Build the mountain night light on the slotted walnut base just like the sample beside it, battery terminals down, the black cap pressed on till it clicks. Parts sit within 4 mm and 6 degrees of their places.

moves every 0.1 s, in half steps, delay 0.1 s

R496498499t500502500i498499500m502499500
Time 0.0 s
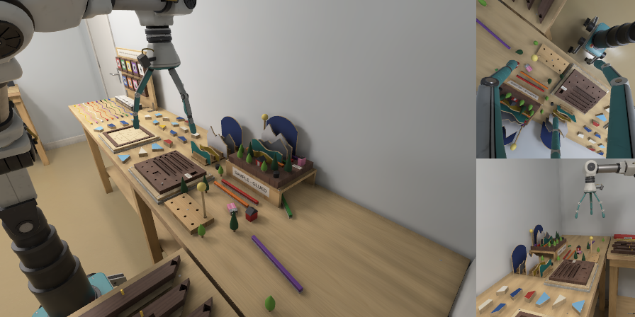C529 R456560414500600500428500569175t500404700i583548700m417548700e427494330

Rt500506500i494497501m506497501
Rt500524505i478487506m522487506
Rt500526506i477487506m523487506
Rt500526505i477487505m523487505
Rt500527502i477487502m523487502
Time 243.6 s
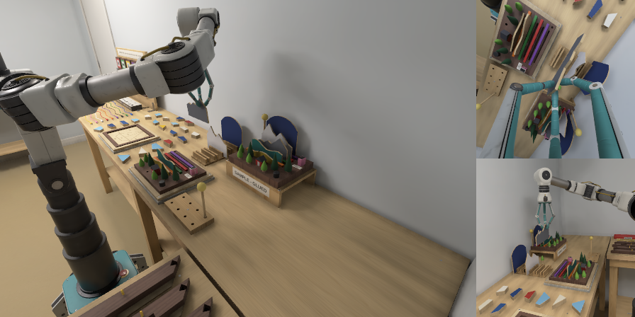C529 R462571489504600503576495565012t500492699i513506699m486506700e467523404

R404580421495500506500
R415604430
R424614440497500505500e501552443
R433614448e499548450
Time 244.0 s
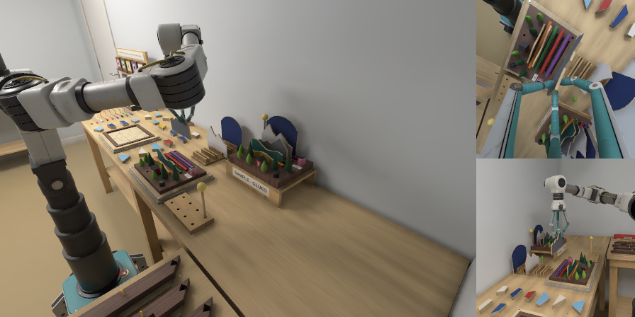C529 R446584476502600501576498565012t500492699i513506699m486506700e468529393

R442604455
R459586469499500503500
R476568483
R487542493
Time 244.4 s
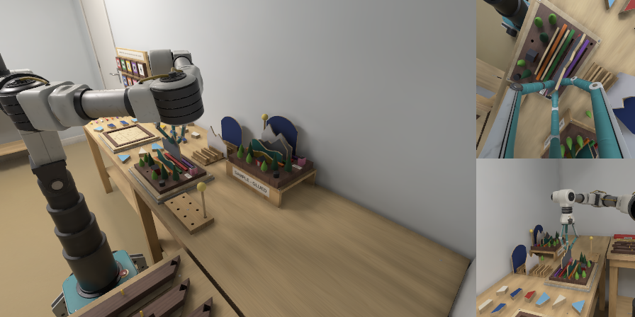C529 R438602469501600501576499565012t500492699i513506699m486506700e468536386

hold
hold
hold
hold
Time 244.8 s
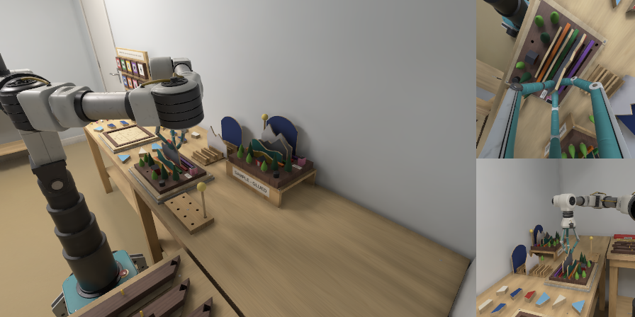C529 R437606468500600500576500565012t500492699i513506699m486506700e468539386

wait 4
R497500503497500497500
R494502508491500492500
R493504511489498491500
R492506509
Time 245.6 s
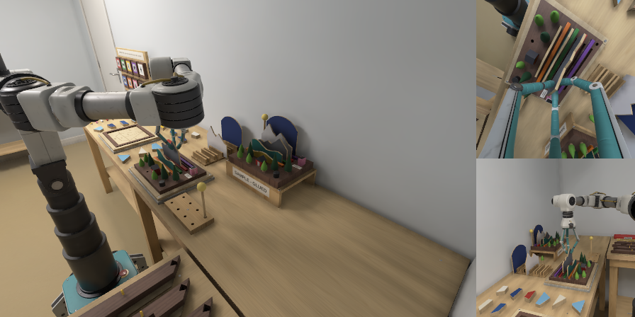C529 R437606468501600499576500565012t500492699i513506699m486506700e469539388

R495508504
R497510499499500498500
R497510499
R498508501
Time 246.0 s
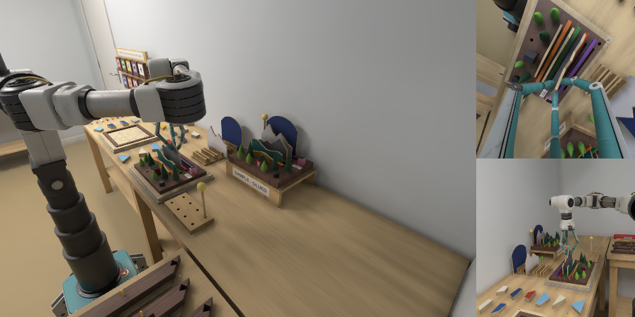C529 R437608469504600495576500565012t500492699i513506699m486506700e469539392

R496506499
hold
R496502499
R499500503
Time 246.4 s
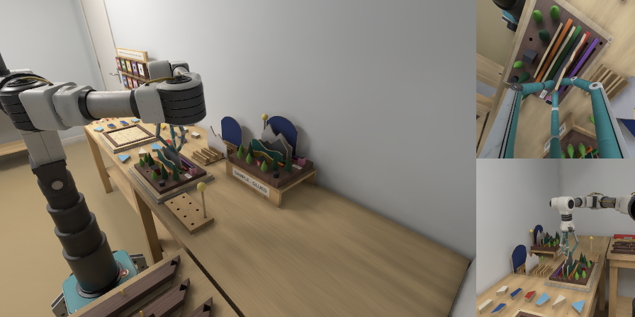C529 R437609469505600495576500565012t500492699i513506699m486506700e469539392

R497502505
R495504506503500503500
R494506502506500505500
R497508497508500506500
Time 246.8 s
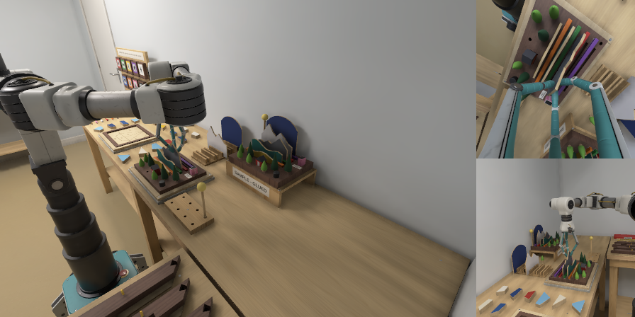C529 R437610469504600495576500565012t500492699i513506699m486506700e469540392

R502508493508500506500
R504508492506500506500
R506508492506500506500
R503510495
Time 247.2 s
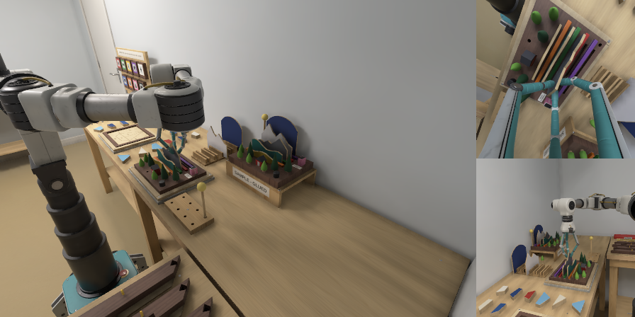C529 R437612469501600500576500565012t500492699i513506699m486506700e469542387

R501510497501500504500
R498512501
R499512503
R496510501
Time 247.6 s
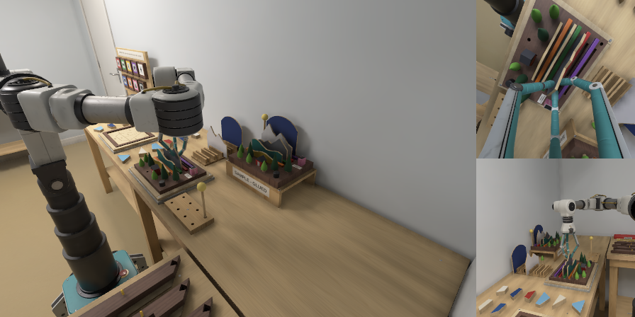C529 R438614468498600501576501565012t500492699i513506699m486506700e468543384

hold
hold
hold
Rt500495500i505503500m495503500
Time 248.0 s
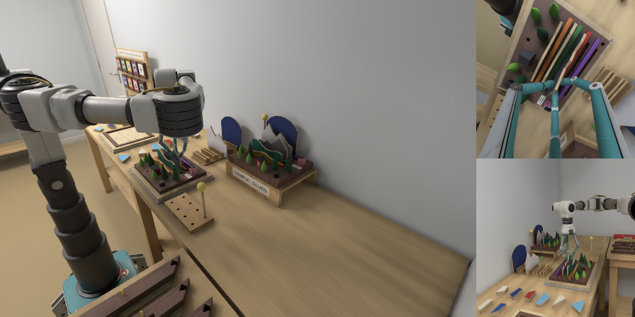C529 R438615468498600501576501565012t500492699i513506699m486506700e468544384

Rt500497499i504502499m496502499
Rt500497499
Rt500495500i506503500m494503500
Ri505504501m495504501
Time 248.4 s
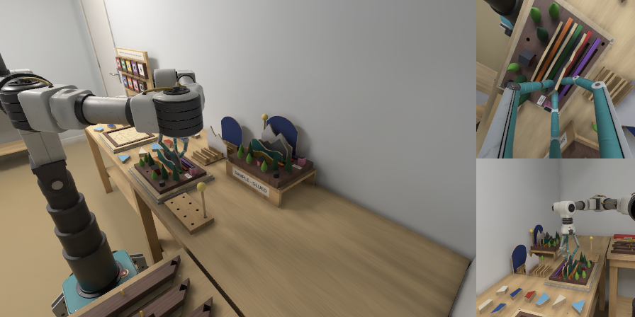C529 R438615468498600501576501565019t500489699i516508698m483508699e468544384

Rt500497501m497503501
hold
Rm500501500
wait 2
R496476499t500490500i501501500m499501500
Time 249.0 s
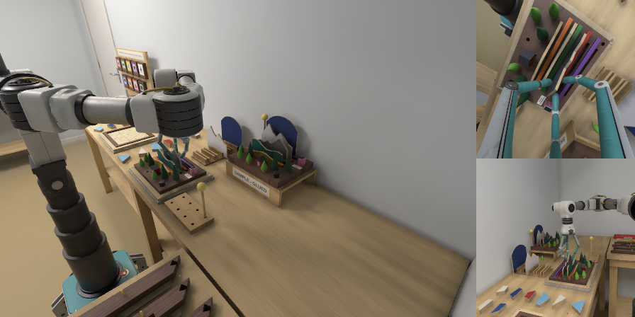C529 R438615468498600501576501565030t500484700i521512699m479512700e468544384

R492454496500496500500t500485500i506504500m494504500
R473440479505480503500t500485500i507505500m493504500e494478466
R448448455508460506500e488484441
R423484430514440506500e478502409
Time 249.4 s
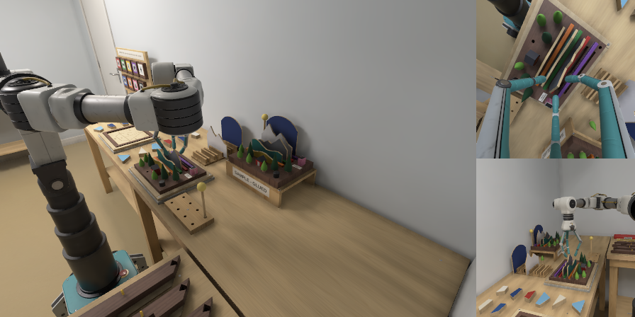C529 R436609467497600502572501570050t500468700i527516699m473516700e468542383

R408520416517426507500i501500500e470516390
R406548414519426507500
R413556425517432507500
R440560450512454505500
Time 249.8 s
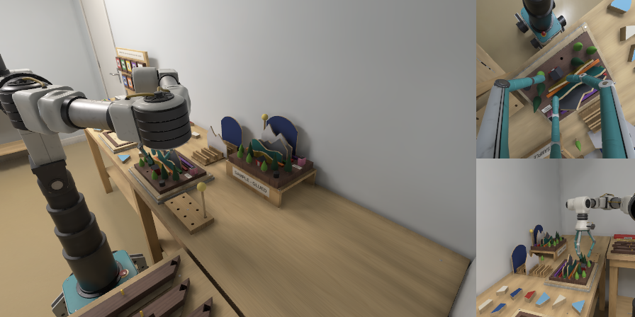C529 R421612453491599510538494592053t500467700i528516699m471516700e464543368

R467556475
R487540493503492501500
hold
hold
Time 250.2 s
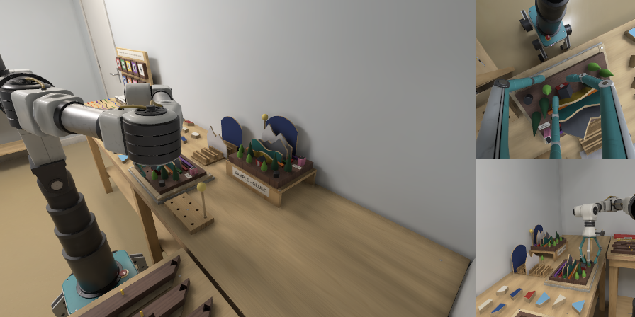C529 R415621449488598512524491597053t500467700i528516699m471516700e461547360

hold
hold
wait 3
R496502499
R496506499
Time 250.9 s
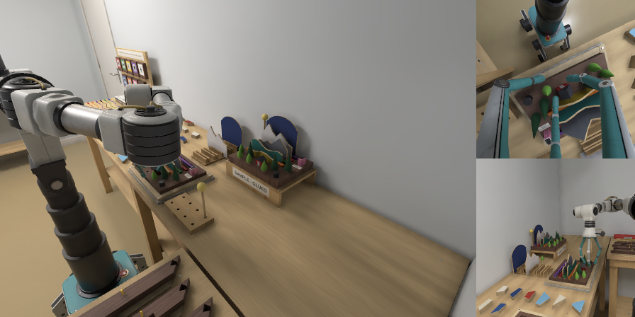C529 R415621449487598512524491597053t500467700i528516699m471516700e460547360

R495510497
R497512499
R497512499
R498512501
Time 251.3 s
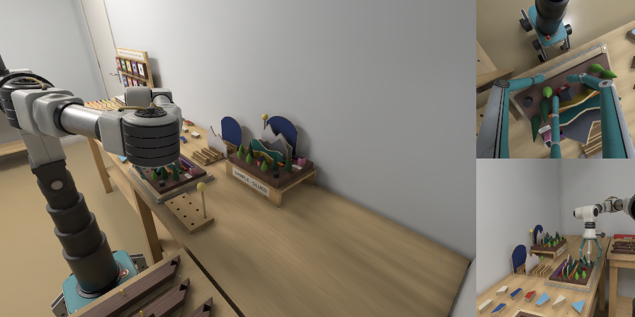C529 R415623448487598512524491597053t500467700i528516699m471516700e460548359

R496512501
R496512501
R496510501
R496508501
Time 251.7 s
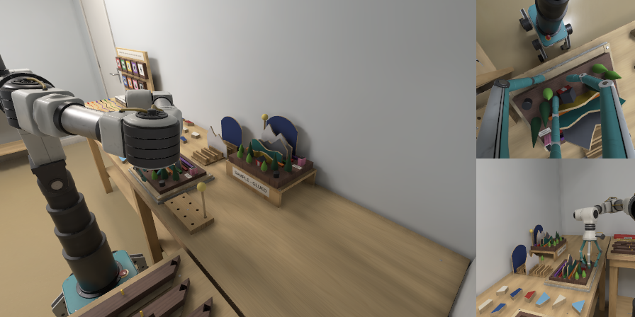C529 R415625448487598512524491597053t500467700i528516699m471516700e460549359

R495504504
hold
R494500506
hold
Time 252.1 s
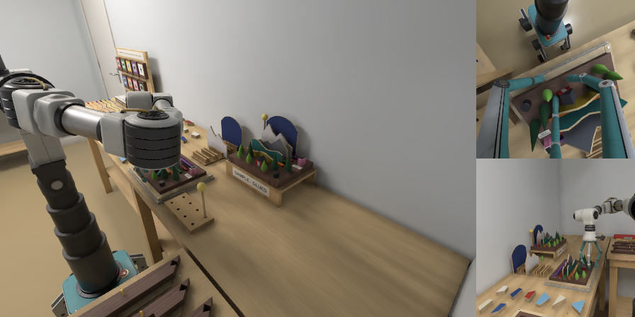C529 R415626449487598512524491597053t500467700i528516699m471516700e460549360

R493498504
R493498504
R493498504
hold
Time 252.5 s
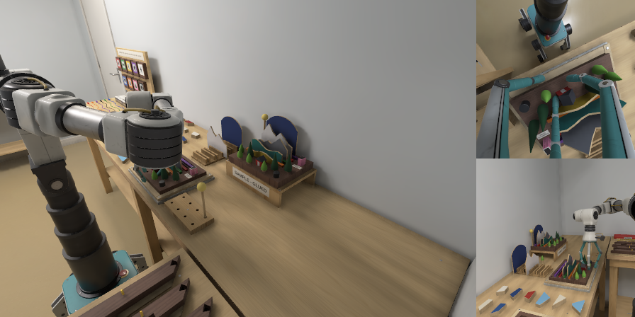C529 R414626449487598512524491597053t500467700i528516699m471516700e461550361

R495500504
hold
hold
R496498501m501501500
